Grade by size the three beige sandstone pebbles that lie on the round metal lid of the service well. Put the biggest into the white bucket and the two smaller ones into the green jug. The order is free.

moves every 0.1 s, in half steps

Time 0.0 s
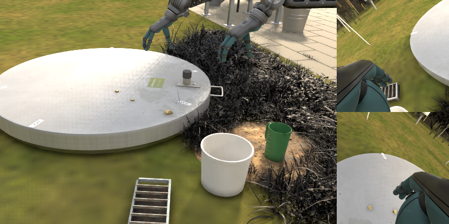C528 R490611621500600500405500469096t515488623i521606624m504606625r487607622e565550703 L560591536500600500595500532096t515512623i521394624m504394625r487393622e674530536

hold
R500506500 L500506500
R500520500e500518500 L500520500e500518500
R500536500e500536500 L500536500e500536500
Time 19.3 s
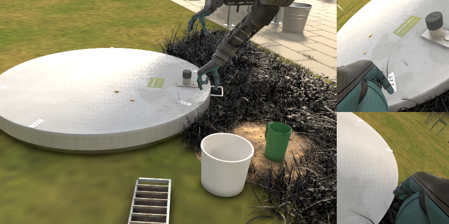C528 R544620739500600500422500563096t515488623i521606624m504606625r487607622e654558720 L548651600514599497595486471034t515487625i515420625m506457574r490460566e588535534

L555522489499460507500t500497500i500505500m501500500e612518544
L551532491499460507500t500490499i501511499m501500497r500500498e600520557
L541544494499462507500t500499500i500499500m501500500r500499500e585526568
L530558497500462509500t500503500m500500501e558534572
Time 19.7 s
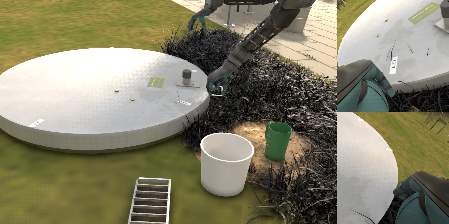C528 R545620739500600500422500563096t515488623i521606624m504606625r487607622e654558720 L558658598510599500599490498027t515483624i515424625m507457573r490460565e608539544

L517572499500460509500r500500501e518544567
L511582499499468507500e475550554
L504594500499482503500e437556545
L499594498e428552545
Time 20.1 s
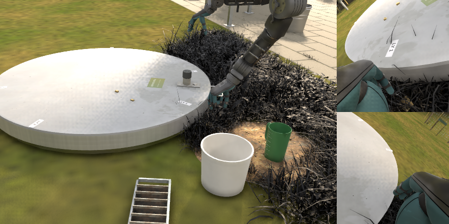C528 R545620739500600500423500563096t515488623i521606624m504606625r487607622e654558720 L560676599506600501598494516034t515487624i515420625m507457574r490460566e606549556

L495582498e433544545
L498562496e453534545
L501546497e471524538
L504528498e486516527
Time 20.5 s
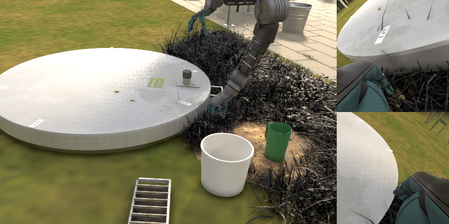C528 R544620739500600500422500563096t515488623i521606624m504606625r487607622e654558720 L559687599506600501598494516034t515487624i515420625m507457574r490460566e595556565

L502514499
L500502500498500501500
hold
L500500500
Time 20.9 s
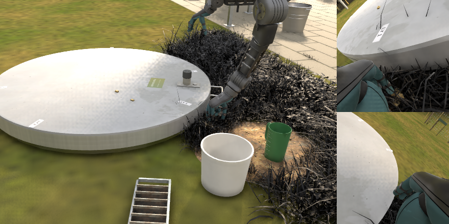C528 R544620739500600500422500563096t515488623i521606624m504606625r487607622e654558720 L560689599506600501598494517034t515487624i515420625m507457574r490460566e594557567

hold
hold
L497500499
L492502497
L488502497501500502500
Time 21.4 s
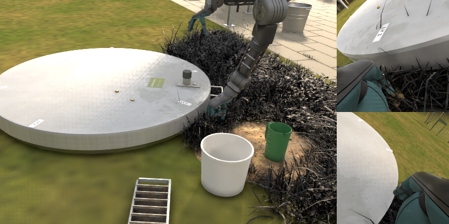C528 R544620739500600500422500563096t515488623i521606624m504606625r487607622e654558720 L559689598506600501598494517034t515487624i515420625m507457574r490460566e594557567

L488502497
L488502497
L489504496
L489504496499500503500
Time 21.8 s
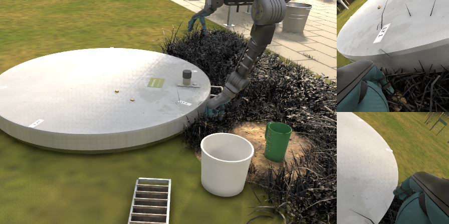C528 R544620739500600500422500563096t515488623i521606624m504606625r487607622e654558720 L556690598505600501599495516034t515487624i515420625m507457574r490460566e593557567

L489502496
L489502496
L488504497
L488506497
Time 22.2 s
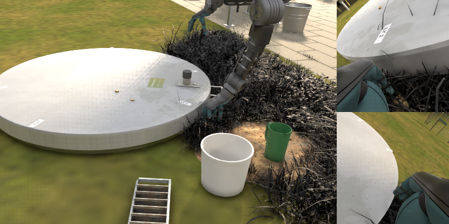C528 R544620739500600500422500563096t515488623i521606624m504606625r487607622e654558720 L554690597504600501599496517034t515487624i515420625m507457574r490460566e591558568

L490506498
L492508497
L495510498
L496512500
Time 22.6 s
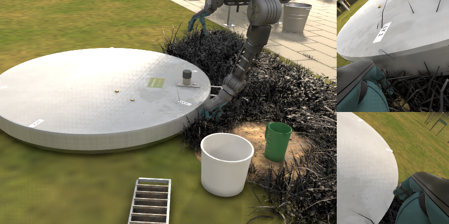C528 R544620739500600500422500563096t515488623i521606624m504606625r487607622e654558720 L553692596504600501599496516034t515487624i515420625m507457574r490460566e590559570

L496512500
L497512499
L500512500
L500512500
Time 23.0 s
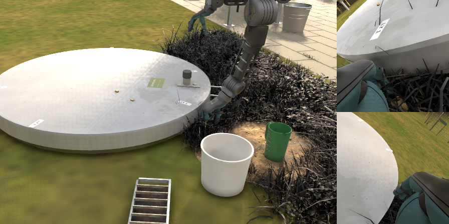C528 R544620739500600500422500563096t515488623i521606624m504606625r487607622e654558720 L552694596504600501599496516034t515487624i515420625m507457574r490460566e587560573

L500512500
L500512500
L500512500
L500514500
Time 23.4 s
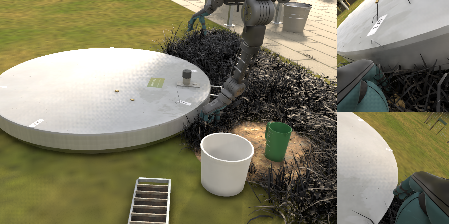C528 R544620739500600500422500563096t515488623i521606624m504606625r487607622e654558720 L552697596504600501599496516034t515487624i515420625m507457574r490460566e585561577

L500514500
L501512502
L503500501
Li500497501
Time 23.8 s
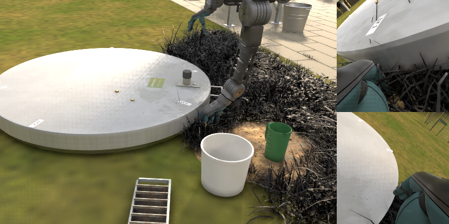C528 R544620739500600500422500563096t515488623i521606624m504606625r487607622e654558720 L552697596503600501599497516033t515487624i515421625m507457574r490460566e584562580

hold
L500500500
L500500500500500500500
hold
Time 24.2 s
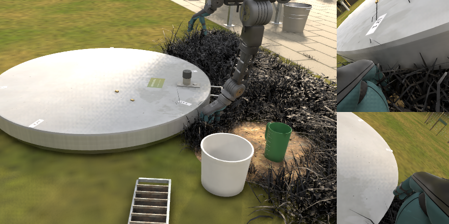C528 R544620739500600500422500563096t515488623i521606624m504606625r487607622e654558720 L552697596503600501599497517034t515487624i515420626m507457574r490460566e585562579

L500500500
hold
L500498500
hold
hold
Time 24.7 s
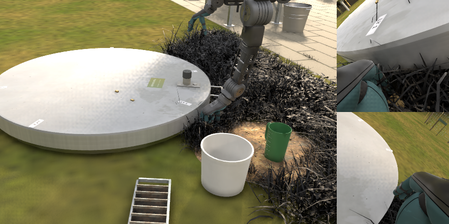C528 R544620739500600500422500563096t515488623i521606624m504606625r487607622e654558720 L552697596503600501599497516034t515487624i515419626m507457574r490460566e585562579

hold
L500502500500500504500t500494500i500505500
L500502500499500507500
Li500505500
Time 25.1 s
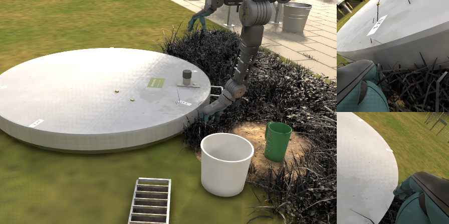C528 R544620739500600500422500563096t515488623i521606624m504606625r487607622e654558720 L552697596500600500599500516027t515482625i515424626m507457574r490460566e584562581

L501500502t500496500i500506500
Lt500496500i500506500
Lt500496500i500506500
Lt500496500i500506500
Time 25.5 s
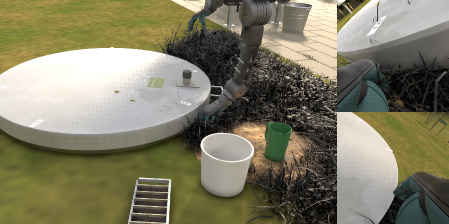C528 R544620739500600500422500563096t515488623i521606624m504606625r487607622e654558720 L552697596500600500599500516021t515478625i515429626m507457574r490460566e584562581

Lt500496500i500507500
Lt500499500i500502500
Lt500495499i501506498m500500499
Lt500491498i501510497m500500497r500500497
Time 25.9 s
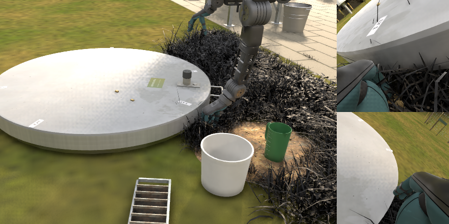C528 R544620739500600500422500563096t515488623i521606624m504606625r487607622e654558720 L552697596500600500599500517018t515477625i515433626m507456574r490460566e584562581

Lt501488497i502512497
Lt501488497m500500497r500500497
Lt500491498i501508498m500500497r500500497
Li501509498m500500497r500500497
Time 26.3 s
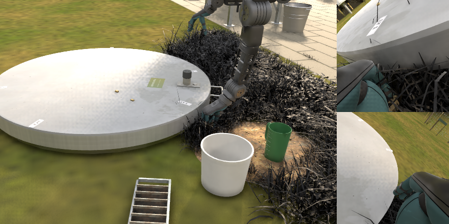C528 R544620739500600500422500563096t515488623i521606624m504606625r487607622e654558720 L552697596500600500599500516010t515472623i516438625m507456570r490460562e584562581

Lt500496500i500506499m500500497r500500497
Lt501498500i500502500m500500497r500500497
Lm500500497r500499498
hold
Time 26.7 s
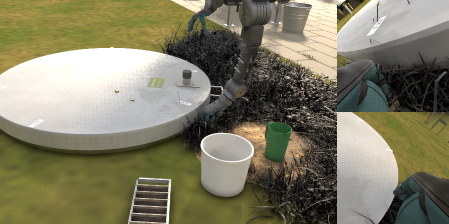C528 R544620739500600500422500563096t515488623i521606624m504606625r487607622e654558720 L552697596500600500599500516011t515473624i515438625m507456566r490459558e584562581

Lt500495499i500505499m499500500r499499500
hold
L500498500
L500494500
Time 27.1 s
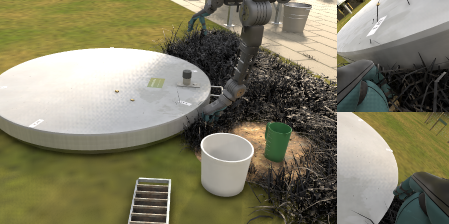C528 R544620739500600500422500563096t515488623i521606624m504606625r487607622e654558720 L552697597500600500599500516011t515473624i515438625m506456566r489459558e584562581

L501490497
L503488496
L505484496
L509480496
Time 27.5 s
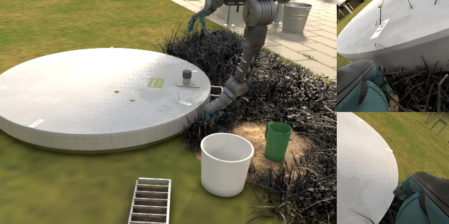C528 R544620739500600500422500563096t515488623i521606624m504606625r487607622e654558720 L553694596500600500599500517011t515473624i515438625m506456566r489459558e587561576

L509474496
L511470495
L513466494
L514466491
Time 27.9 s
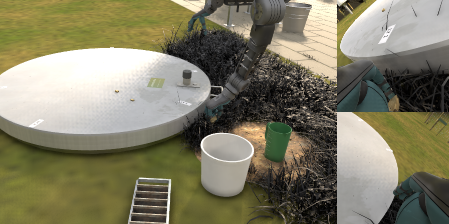C528 R544620739500600500422500563096t515488623i521606624m504606625r487607622e654558720 L555688595500600500599500516011t515473624i515438625m506456566r489459558e592557567

L512468492
L511474495
L507482497
L502492499
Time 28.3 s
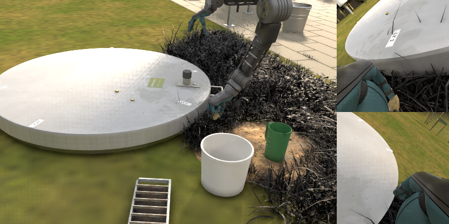C528 R544620739500600500422500563096t515488623i521606624m504606625r487607622e654558720 L557684594500600500599500517011t515473624i515438625m506456566r489459558e596554561

hold
hold
hold
L500492500
L500482500
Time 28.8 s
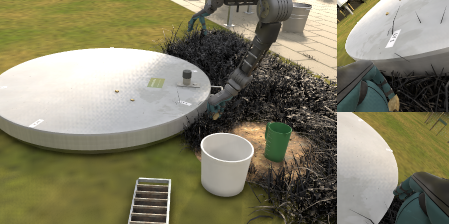C528 R544620739500600500422500563096t515488623i521606624m504606625r487607622e654558720 L557683594500600500599500516011t515473624i515438625m506456566r489459558e596554561

L499466498
L499450498
L500430500500500496500
L498416496501500493500
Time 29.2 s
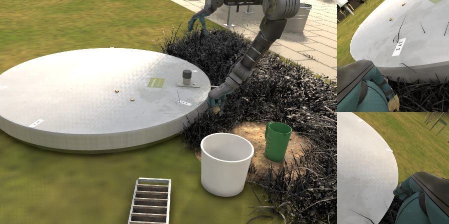C528 R544620739500600500422500563096t515488623i521606624m504606625r487607622e654558720 L557673594501600500599499517011t515473624i515438625m506456566r489459558e600548553

L493402490502500490500e503440423
L486398480503500488500t500494499i501507498e487434417
L474406459504500485500t500493499i501508498m500499500e469428415
L465422439503500483500t501491498i502509497m500499498r500499499e452424419
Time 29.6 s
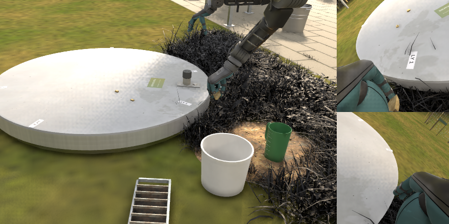C528 R545620739500600500422500563096t515488623i521606624m504606625r487607622e654558720 L555654590510599502598490517011t515473624i515438625m506456566r489459558e598535537

L455446419503500483500t501490498i502509497r500499498e435426429
L450468409503500483500t501489498i501510497m500499498e425432440
L447486403503500483500t501488497i501510497e418438453
L447496403503500483500t501490498i501509498m500500499r500499499e417444464
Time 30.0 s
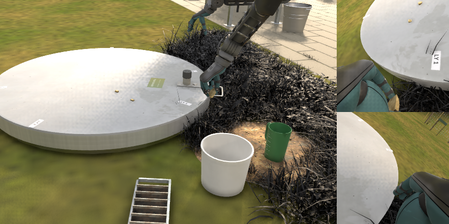C528 R544620739500600500422500563096t515488623i521606624m504606625r487607622e654559720 L547646575520598504597479516011t515472624i516439625m506455564r489458557e584521524

L449500407502500486500t501495499i501506499e420450476
L452500412501500488500t501496499i501505498m500501501r500500501
L460500424502500490500m500501502r500501502
L467500436500500491500i500505498m500500503
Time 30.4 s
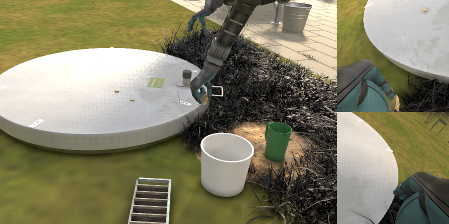C528 R544620739500600500422500563096t515488623i521606624m504606625r487607622e654558720 L538646557530595505594470515011t515473624i516439625m506456564r489457557e570512520

L477500451499500494500m500500502r500501502
L483500464
L491500480
hold
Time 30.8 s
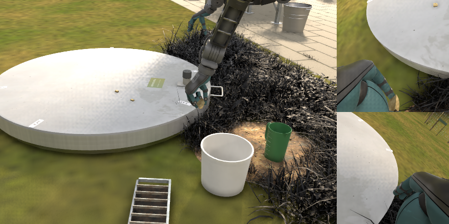C528 R544620739500600500422500563096t515488623i521606624m504606625r487607622e654558720 L533646547533594505593466515011t516473624i515438625m506456566r489458559e564509520

hold
hold
hold
B501501503
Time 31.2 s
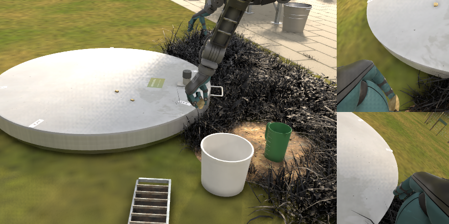C528 R544620739500600500422500563096t515488623i521606624m504606625r487607622e654558720 L533646547533594505593467515011t516473624i515438625m506456566r489458559e564509520

B504505512
B507512526
B511518541
L491498491500500500500 B516523554
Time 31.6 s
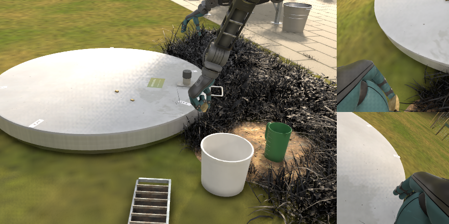C528 R531620730500600500418500557096t515488623i521606624m504606625r487607622e644558720 L536646538533594508591466523011t516473624i515438625m506456566r489458559e568509515

B521528565
B525531573
B528531578
L497498499 B530531580
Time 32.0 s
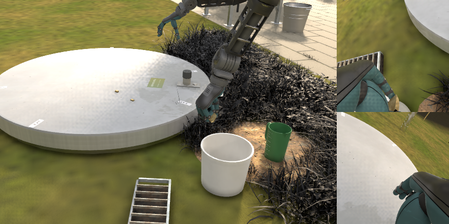C528 R502620708500600500409500541096t515488623i521606624m504606625r487607622e613558718 L541646520531594514586466539011t516473624i515438625m506456566r489458559e578509502

B531529579
B532526576
B530521570
B527517561
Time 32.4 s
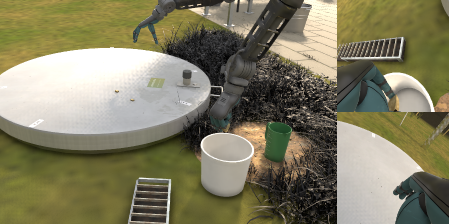C528 R469620675500600500402500518096t515488623i521606624m504606625r487607622e578558712 L551645501526594521574466558011t516473624i515438625m506456566r489458559e590509493

B522513549
B517509537
B510505523
hold
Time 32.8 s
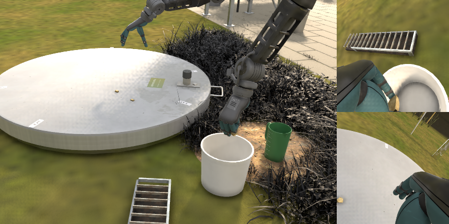C528 R458620661500600500400500509096t515488623i521606624m504606625r487607622e560558707 L556645495524594523568466565011t516473624i515438625m506456566r489458559e598509491

hold
hold
hold
hold
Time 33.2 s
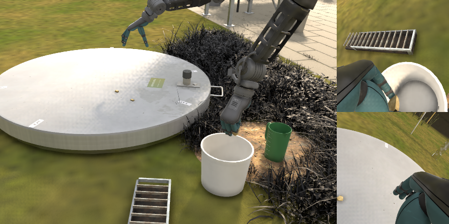C528 R460620662500600500400500509096t515488623i521606624m504606625r487607622e561558707 L557646496525594523569466564011t516473624i515438625m506456566r489458559e598509491

hold
hold
hold
hold
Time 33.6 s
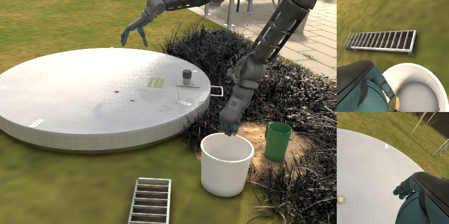C528 R459620662500600500400500509096t515488623i521606624m504606625r487607622e561558707 L557646496525594523569466565011t516473624i515438625m506456566r489458559e598509491

Lt499495499m500500501
hold
L497512499
L496530502
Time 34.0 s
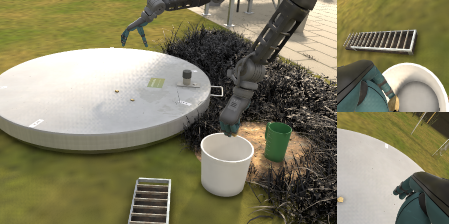C528 R459620661500600500400500509096t515488623i521606624m504606625r487607622e560558707 L556647496524594523569466565011t515473624i515438625m506456567r489458559e598510491

L497550504
L495566504
L496582502t501495499i501505499
L496594500t501493499i501506499
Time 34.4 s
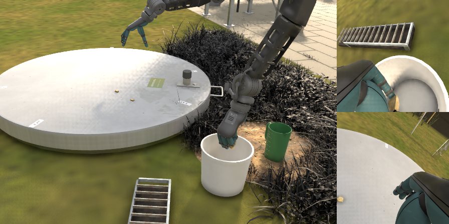C528 R459620662500600500400500509096t515488623i521606624m504606625r487607622e560558707 L556659496525594523569466564011t515473624i515438625m506456567r489458559e596522497

L500600500t501492498i501508498m500500499r500500499
L500600500t501491498i501509497m500499498r500499498
L501592502t501491498i501510497m500500497
L500582500499500498500t502490498i502511497m500499498r500499498
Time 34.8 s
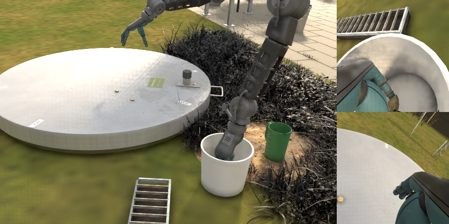C528 R459620662500600500400500509096t515488623i521606624m504606625r487607622e560558707 L556681497524594524569466564010t515472624i515439625m506456564r489457557e590541510

L500566500m500500498
L498554496t501489497
L502540495m500500499
L501528497
